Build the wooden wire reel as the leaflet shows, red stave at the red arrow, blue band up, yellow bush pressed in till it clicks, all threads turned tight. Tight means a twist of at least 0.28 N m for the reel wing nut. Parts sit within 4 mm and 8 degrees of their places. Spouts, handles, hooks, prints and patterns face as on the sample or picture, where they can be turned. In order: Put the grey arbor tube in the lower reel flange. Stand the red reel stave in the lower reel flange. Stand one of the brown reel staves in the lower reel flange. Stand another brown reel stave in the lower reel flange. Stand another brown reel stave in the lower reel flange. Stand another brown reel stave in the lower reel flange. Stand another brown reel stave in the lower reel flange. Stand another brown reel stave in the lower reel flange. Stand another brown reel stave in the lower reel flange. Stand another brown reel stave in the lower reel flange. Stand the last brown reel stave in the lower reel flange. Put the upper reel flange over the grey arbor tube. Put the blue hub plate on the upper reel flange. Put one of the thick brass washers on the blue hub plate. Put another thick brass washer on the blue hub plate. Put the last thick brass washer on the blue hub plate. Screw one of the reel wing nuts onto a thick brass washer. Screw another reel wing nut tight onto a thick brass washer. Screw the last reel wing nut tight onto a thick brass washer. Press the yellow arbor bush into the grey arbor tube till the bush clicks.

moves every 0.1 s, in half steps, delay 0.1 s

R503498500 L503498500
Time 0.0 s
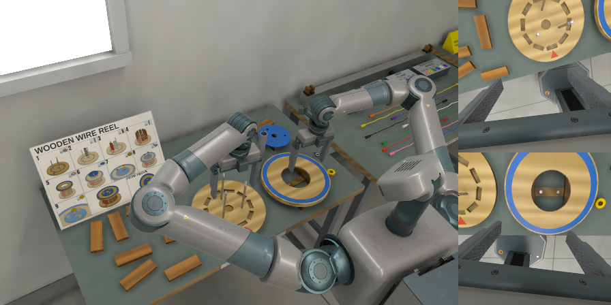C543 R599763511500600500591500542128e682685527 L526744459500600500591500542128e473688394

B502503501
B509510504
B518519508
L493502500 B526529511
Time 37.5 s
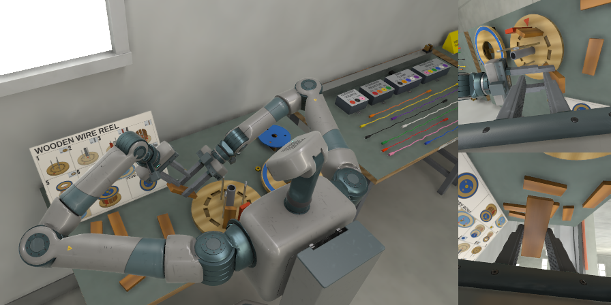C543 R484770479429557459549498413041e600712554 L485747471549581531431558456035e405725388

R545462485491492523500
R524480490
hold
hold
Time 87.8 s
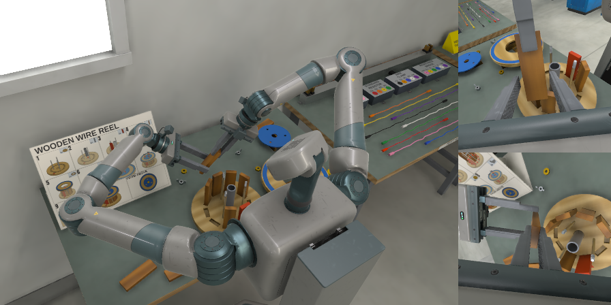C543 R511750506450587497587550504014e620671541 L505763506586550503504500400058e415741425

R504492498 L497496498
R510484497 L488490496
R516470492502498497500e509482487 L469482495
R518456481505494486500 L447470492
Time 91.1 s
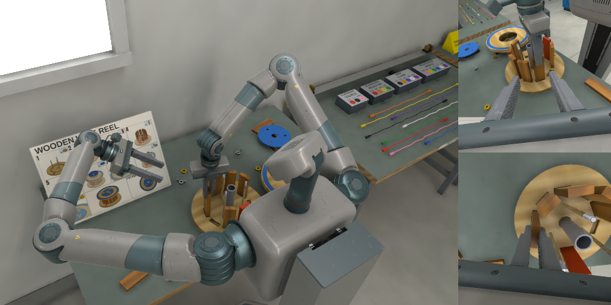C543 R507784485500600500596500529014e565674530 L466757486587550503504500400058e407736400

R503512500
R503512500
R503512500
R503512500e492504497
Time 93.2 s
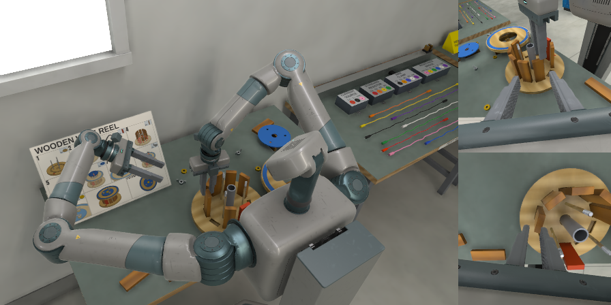C543 R505774480498600500590502544022e566669528 L466757486587550503504500400058e407736400

R457554367501382513500e397560466
R457566364501380516540e391570460
R458568362503380517540e392572452
R456568361504378518520e392572441
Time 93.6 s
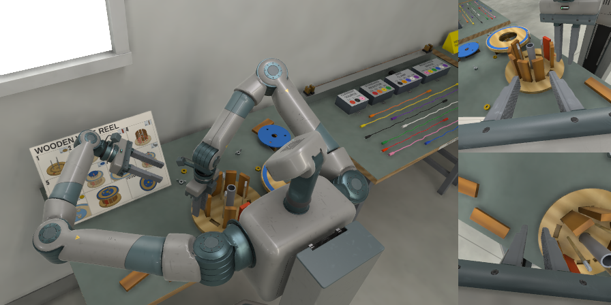C543 R498780460493600497546506589043e551676521 L466757486587550503504500400058e407736400

R456568361504378518500e397572431
R459570365506382519500
R465576384506398516500
R474580408505420513500
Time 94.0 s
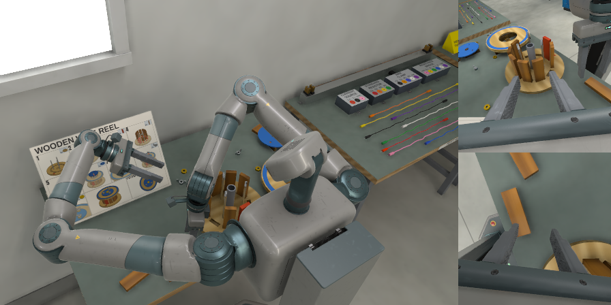C543 R491792438487599493480504598063e534687511 L466757486587550503504500400058e407736400

R485572442503450510500e454578472 L504498501
R494556471e473580496
R500534490e491562513
hold
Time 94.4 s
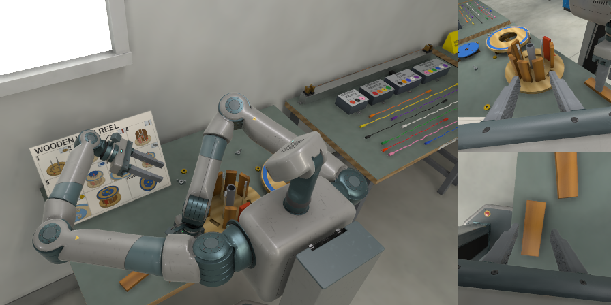C543 R487804426484598490447500585063e525699504 L466757486587550503504500400058e407736400

hold
hold
hold
R502514497
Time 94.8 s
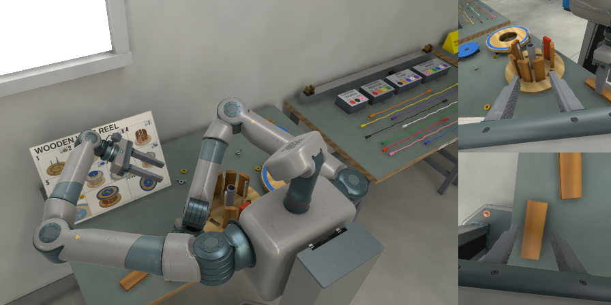C543 R487806426484598490446500584063e524703505 L466757487587550503504500400058e407736400

R502528497500498500500e495542504
R502540497e496568512
R503542500e498568513
R503530500
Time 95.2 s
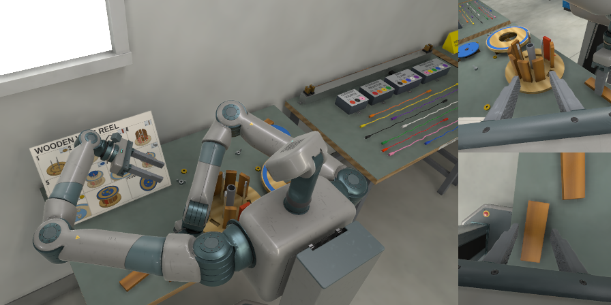C543 R487809426484598490445500584063e524708505 L466757486587550503504500400058e407736400

hold
hold
R504500498500500500467
hold
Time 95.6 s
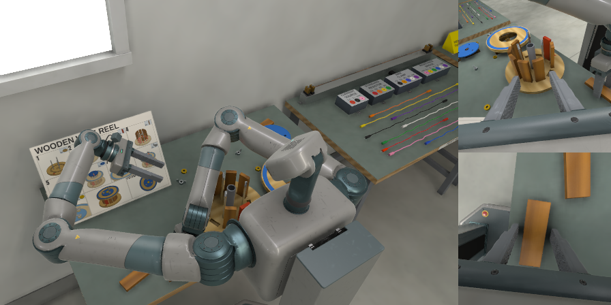C543 R487813426484598490445500584063e523714506 L466757487587550503504500400058e407736400

hold
hold
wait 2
R503486500 L505498496494498501500
R502472501502502501500 L505498493484496501500
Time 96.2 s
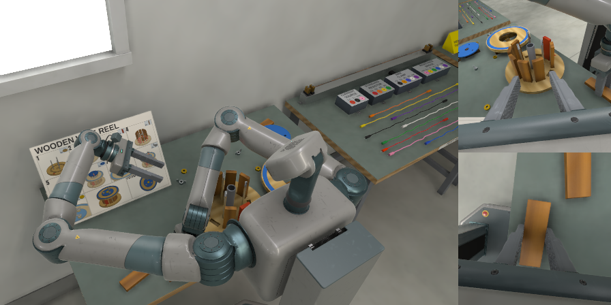C543 R487813426484598489445500584041e524714506 L466757487587550503504500400058e407736400

R502444511502510504500 L508498489466494503500
R501420526501522508500 L510496483448490505500
R498398558503544517500 L513494478428488505500e505470538
R500386586505564523500 L515492472412484506500
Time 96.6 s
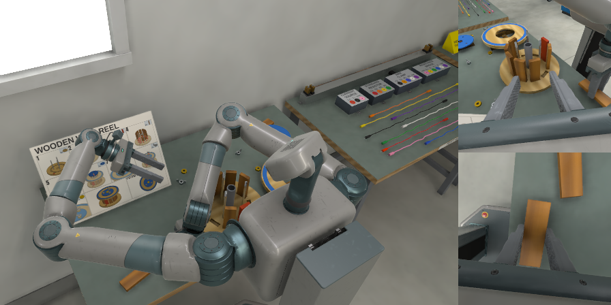C543 R487807427482598491449499586041e525709507 L466757485586551498507485401058e407735402

R498378606505578531500 L518492468403482509500
R499376615503586534500 L518492468399482514477
R497376618501588537500 L516492467399482521500
R500378618498586540500 L516492467401484525500e513462554
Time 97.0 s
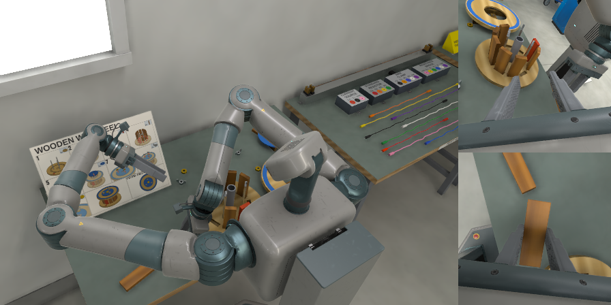C543 R486788442467594503486492599041e535695515 L469757481585549481517440422052e408730408

R500388610497578539500 L514492470411486525500e512462548
R502400594497568535500 L513492475422490523500
R501424572497552528500 L509494480441492517500
R502446548499536519500 L508496486459494513500
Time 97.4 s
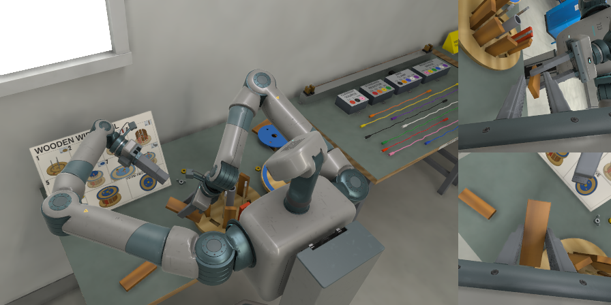C543 R486770460452586519531496595041e546685522 L471756476582545464531412463035e409724415

R501470526499520512500 L504496491
R502484511
hold
hold
